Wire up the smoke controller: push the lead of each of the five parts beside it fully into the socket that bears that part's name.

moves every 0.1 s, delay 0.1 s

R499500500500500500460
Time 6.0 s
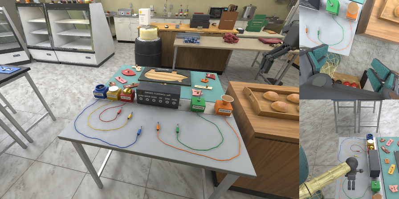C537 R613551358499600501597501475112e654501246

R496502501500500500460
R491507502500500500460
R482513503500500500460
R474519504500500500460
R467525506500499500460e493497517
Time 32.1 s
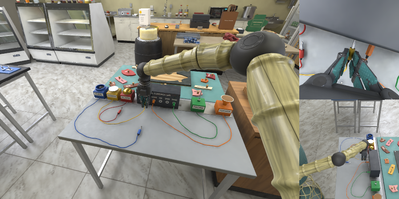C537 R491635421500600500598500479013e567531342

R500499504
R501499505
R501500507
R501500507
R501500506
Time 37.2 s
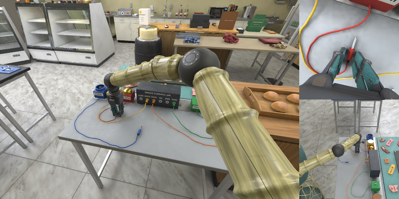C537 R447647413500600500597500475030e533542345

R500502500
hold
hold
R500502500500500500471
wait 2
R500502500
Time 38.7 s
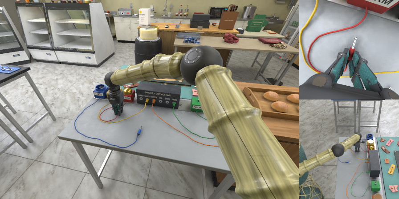C537 R449644413500600500597500475013e534540345

R522471502500499500500e521482497
R530475501e529484497
R540483502499499500500e534484496
R545492501499498500500e536488497
R540499502e532494498
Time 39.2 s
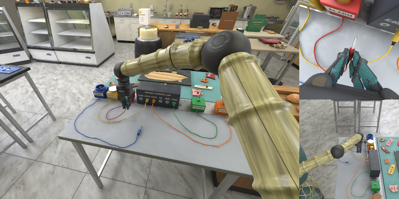C537 R465632414500600500597500477013e547530343

R533503505500499499500e524500499
R523506508500499499500e514504501
R513507510
R506506508500499500500
R503504506
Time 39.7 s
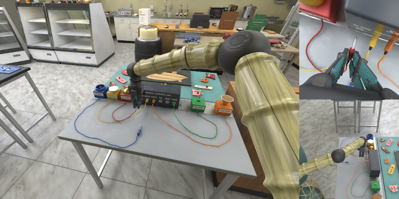C537 R478634418500600500598500478013e559530343

hold
R500500501
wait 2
R500500500
R501500502
R501500504
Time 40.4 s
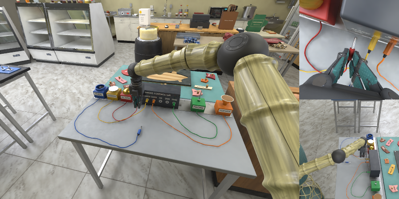C537 R479635419500600500598500479013e559531343

R501500505
R501500505
R501500505
R501500505
R501499505
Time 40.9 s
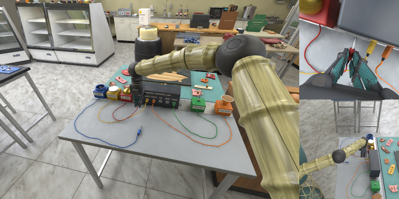C537 R480635422500600500598500479013e558533344

R501499505
R501499505
R501500505
R501500505
R501500505
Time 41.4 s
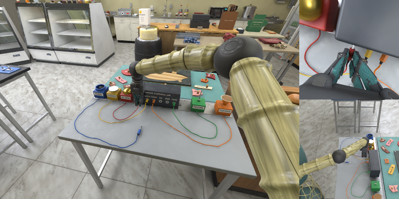C537 R480635425500600500598500479013e558534344

R501500506
R501500507
R501500506e500505502
R501500506e500505502
R501500508e499505502
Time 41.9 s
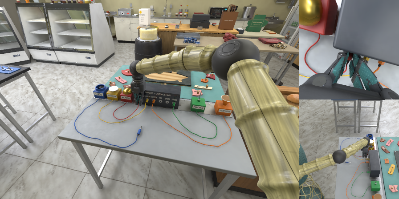C537 R481635427500600499598500479013e557536345

R502500509
R502500511
R502500512
R502500512
R502500511
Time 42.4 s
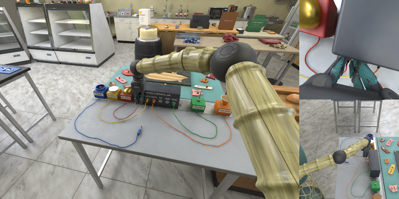C537 R481635429500600499598500479013e556538346

hold
R501500507
R501500507
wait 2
R500500503
R500500500
R499500499
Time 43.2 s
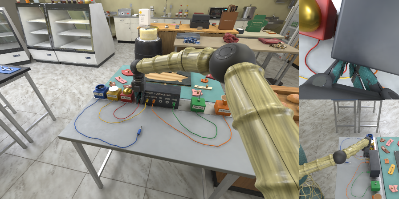C537 R481635430500600499598500479013e556538346

hold
hold
R500499499500500500516
hold
hold
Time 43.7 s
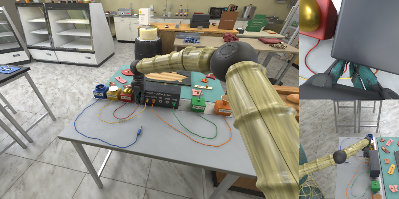C537 R481635429500600500598500479018e556537345

hold
R499496499
R499488497
R500481490
R500480480e511480492
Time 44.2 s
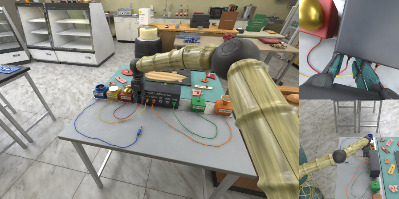C537 R481631428500600500598500479030e557535345

R501484470e516477490
R502490460e518474488
R501495451e518472486
R501498447e516473485
R502500445e515473484
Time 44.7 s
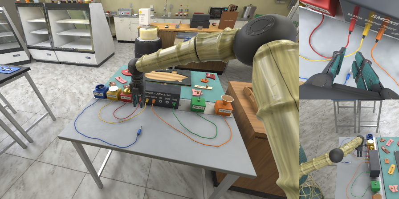C537 R481626407500600501598500479030e565521338

R502500444e513475485
R502504446e510479487
R501511450e505485490
R501518459e501492494
R501521470e498498499
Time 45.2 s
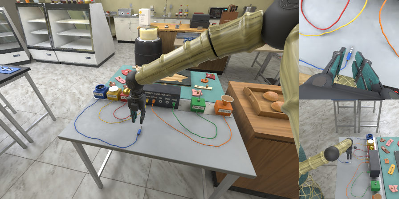C537 R482629379500600501598500479030e571508330

R501519479e497502502
R501514487
R500509493
R499505496
hold
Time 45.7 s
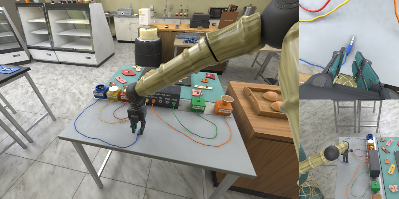C537 R483637370500600500598500479030e569508330

hold
hold
R499507500500501500500
R497514501500502500500
R497519501500503500500
R498519500500503500500e492510507
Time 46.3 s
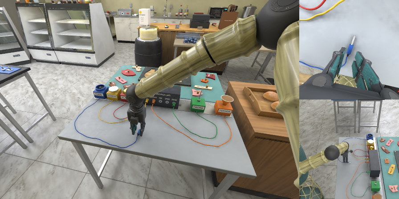C537 R482640370500600500597500477030e567509331

R499514500500502500500e495509506
R500509500e496505503
R499505500e497502501
R499503499e499502501
hold
